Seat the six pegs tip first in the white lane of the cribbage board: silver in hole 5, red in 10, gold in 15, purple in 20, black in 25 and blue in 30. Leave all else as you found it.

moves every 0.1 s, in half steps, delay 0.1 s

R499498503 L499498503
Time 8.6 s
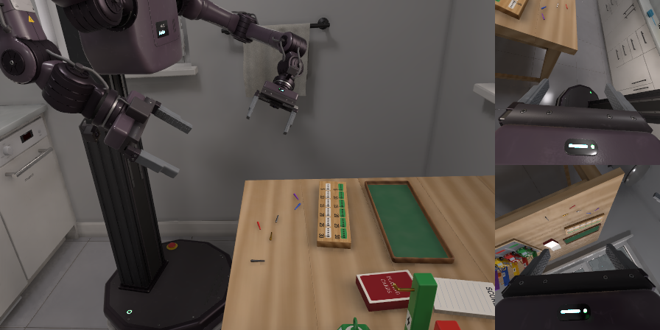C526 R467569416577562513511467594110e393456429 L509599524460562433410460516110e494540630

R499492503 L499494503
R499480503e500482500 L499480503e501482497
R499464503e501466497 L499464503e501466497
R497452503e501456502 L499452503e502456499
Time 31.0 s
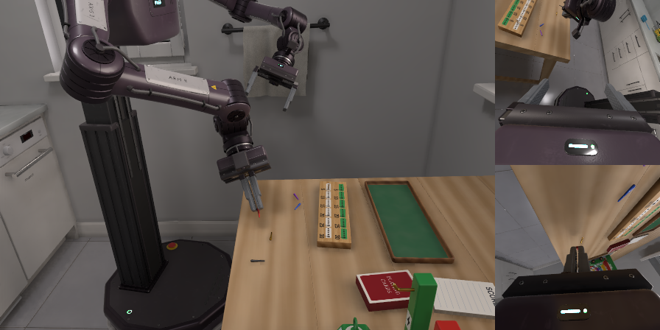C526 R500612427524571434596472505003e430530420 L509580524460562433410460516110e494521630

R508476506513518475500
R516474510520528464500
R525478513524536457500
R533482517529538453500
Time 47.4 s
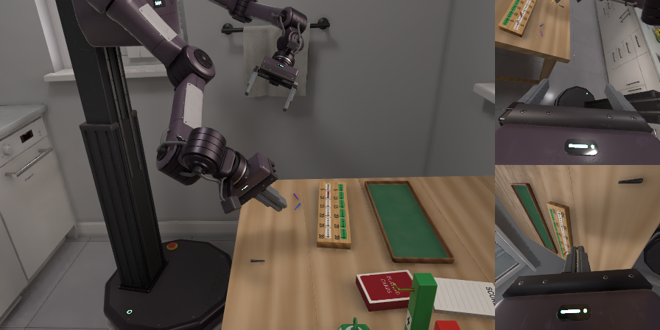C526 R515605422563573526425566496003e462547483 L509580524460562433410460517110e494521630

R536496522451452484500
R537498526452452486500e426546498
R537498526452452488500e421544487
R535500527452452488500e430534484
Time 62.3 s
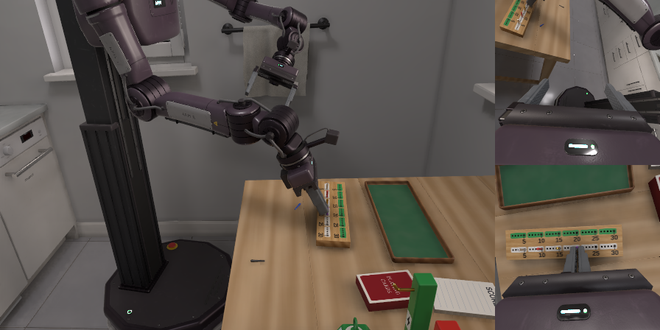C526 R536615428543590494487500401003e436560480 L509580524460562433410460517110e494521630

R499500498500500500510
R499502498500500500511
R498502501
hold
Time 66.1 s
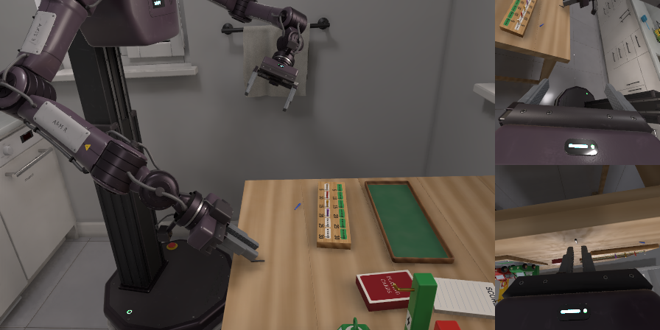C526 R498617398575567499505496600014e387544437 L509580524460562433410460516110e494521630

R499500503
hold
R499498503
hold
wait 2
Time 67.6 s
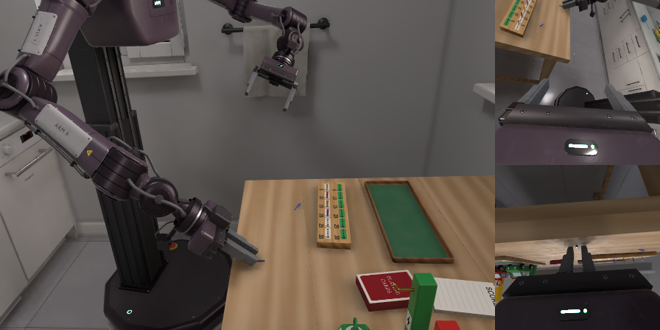C526 R498620398575566498504500600014e387544438 L509580524460562433410460516110e494521630

hold
hold
R498500501501500502486
hold
hold
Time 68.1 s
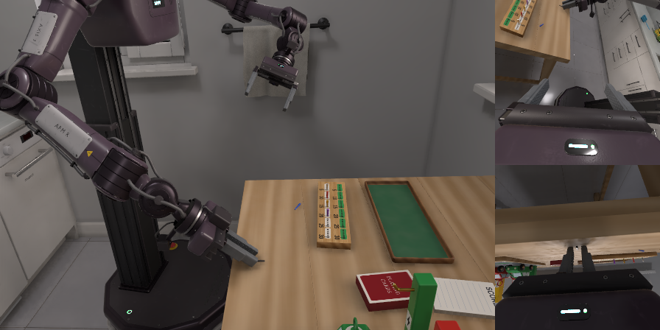C526 R497620398575566498504499600014e387544438 L509580524460562433410460516110e494521630

hold
R499500504
hold
hold
R499494504503502501500
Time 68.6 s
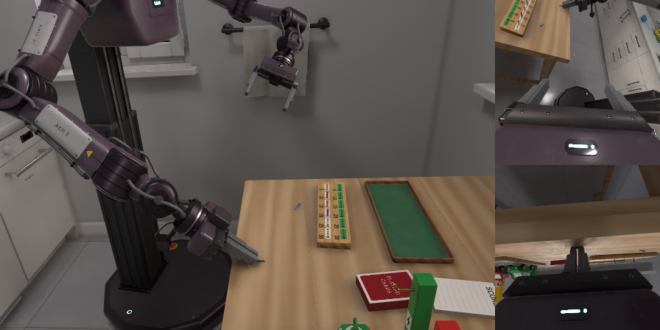C526 R497620397575566497504500600003e387544438 L509580524460562433410460517110e494521630

R499484503506506500500
R498472501516514499500
R499468503525520501500
R499468503528524502500
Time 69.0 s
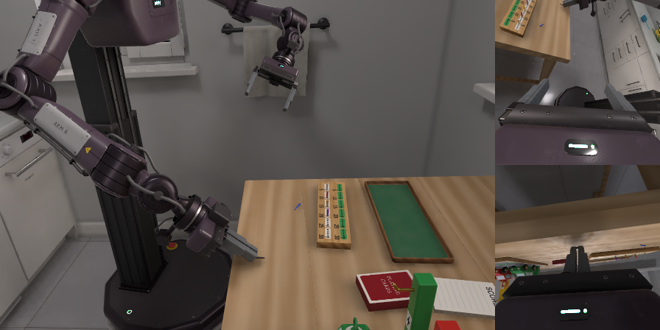C526 R497616398575566498511491599003e386544438 L509580524460562433410460516110e494521630

R499472503525522501500
R499482503515512502500e505508509
R500492500504504501500e508506504
hold
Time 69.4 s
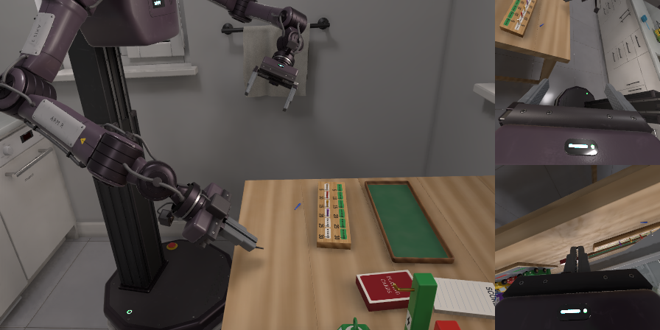C526 R497612398573568498524476594003e386545440 L509580524460562433410460516110e494521630

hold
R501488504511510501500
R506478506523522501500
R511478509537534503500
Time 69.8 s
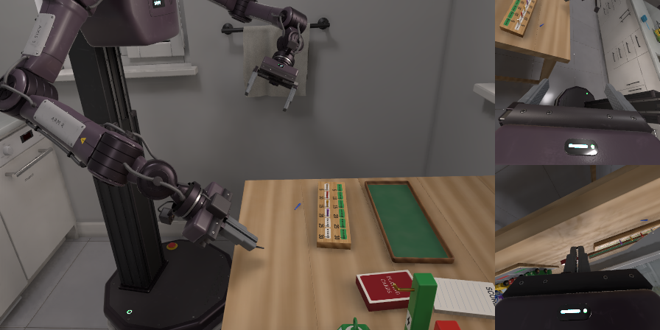C526 R498610398573568498529471591003e387546441 L509580524460562433410460516110e494521630

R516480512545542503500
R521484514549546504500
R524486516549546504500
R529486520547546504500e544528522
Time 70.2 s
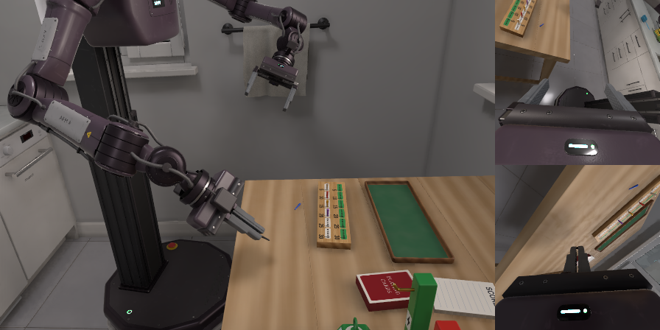C526 R502607400571570499556445562003e393551445 L509580524460562433410460516110e494521630

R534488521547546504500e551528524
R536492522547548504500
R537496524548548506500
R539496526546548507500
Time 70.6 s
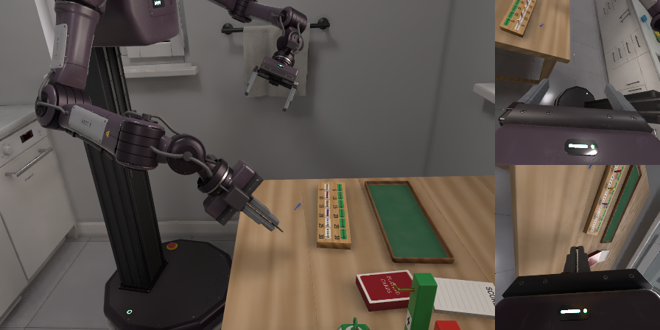C526 R510605405568573500572433516003e403556450 L509580524460562433410460516110e494521630

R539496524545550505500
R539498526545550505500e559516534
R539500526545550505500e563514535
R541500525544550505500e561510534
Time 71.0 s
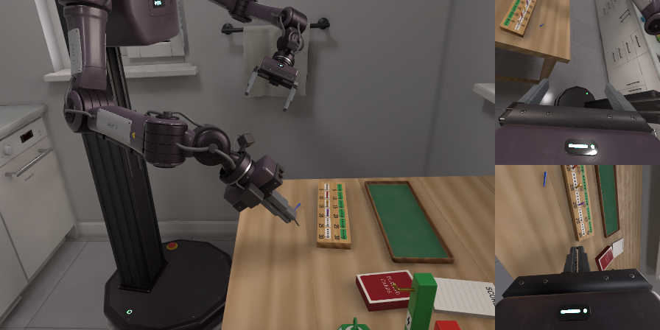C526 R518605409565576501573438471003e412559455 L509580524460562433410460516110e494521630

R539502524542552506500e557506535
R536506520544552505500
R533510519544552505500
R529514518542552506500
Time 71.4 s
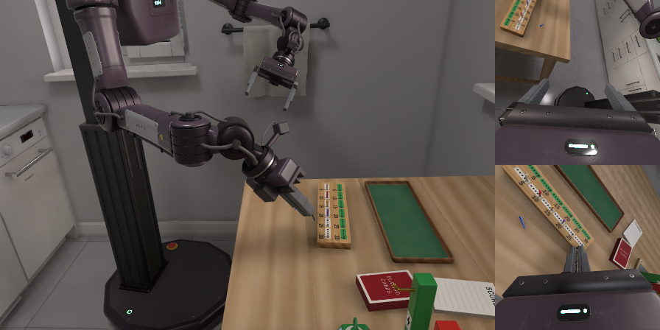C526 R527606414563578502554458427003e424561463 L509580524460562433410460516110e494521630

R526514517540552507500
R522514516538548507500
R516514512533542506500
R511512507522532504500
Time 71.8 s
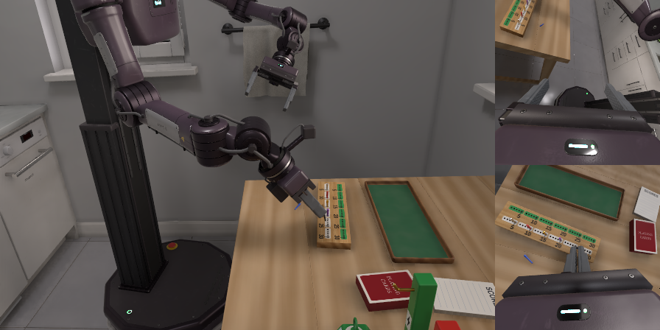C526 R534610418559581503518491402003e435560471 L509580524460562433410460517110e494521630

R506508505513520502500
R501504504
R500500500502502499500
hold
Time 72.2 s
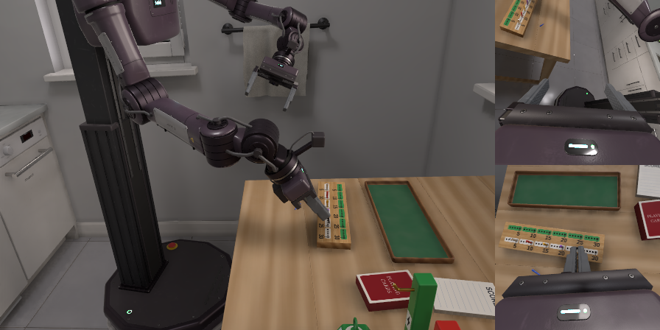C526 R535612419558581503506500400003e436560473 L509580524460562433410460517110e494521630

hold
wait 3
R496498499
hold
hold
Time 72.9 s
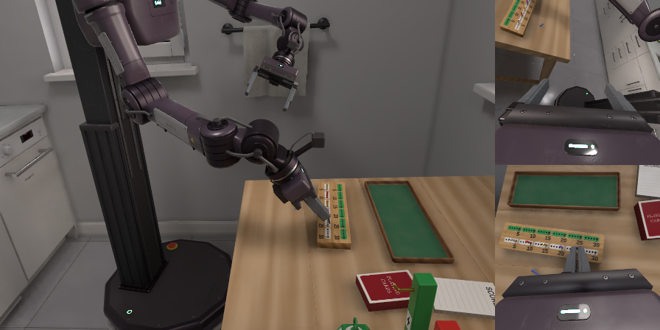C526 R535612419558581503506500400003e436560473 L509580524460562433410460517110e494521630

hold
R498498501500500508500
R497496499499500517500
R497496499500500519500
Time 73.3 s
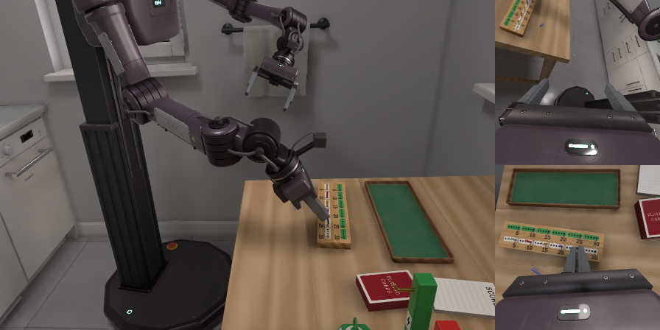C526 R535612418553585503506500400003e437559471 L509580524460562433410460517110e494521630

R496496501499500517500
R496496501499500511500
hold
R498498501
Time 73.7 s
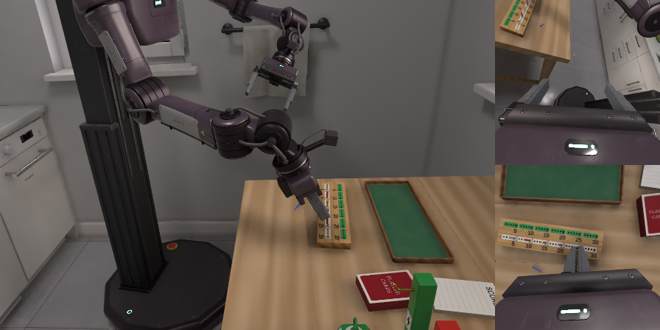C526 R534611418546589503505500400003e439559469 L509580524460562433410460517110e494521630

hold
hold
R500500500
R498502501
R498504501
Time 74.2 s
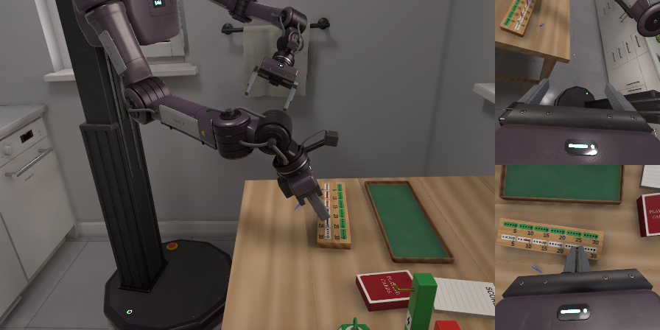C526 R535612418546589503506500400003e439559469 L509580524460562433410460516110e494521630

R498504501
R498506501
R498508501
hold
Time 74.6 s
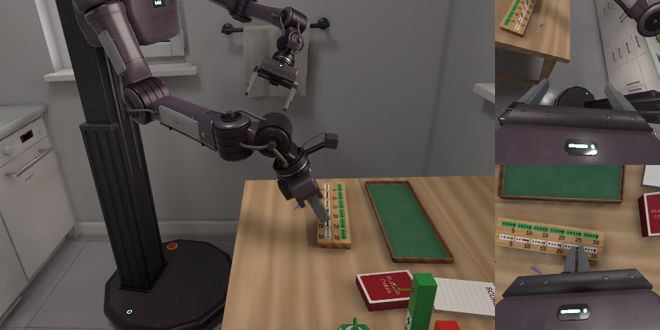C526 R535613418546589503506500400003e438559469 L509580524460562433410460517110e494521630

hold
hold
R498504501
R498512501
R496516501
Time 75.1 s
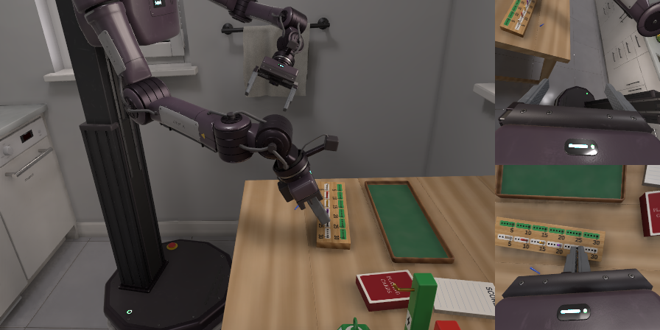C526 R535615418546589503506500400003e438559468 L509580524460562433410460517110e494521630

R496516501
R496520501
hold
R496520501
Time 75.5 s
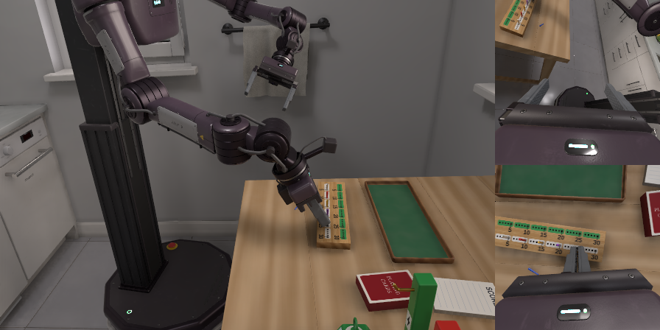C526 R535615418548588502506500400003e438559468 L509580524460562433410460517110e494521630

R496518501
R496510501
R496502501
R496496501
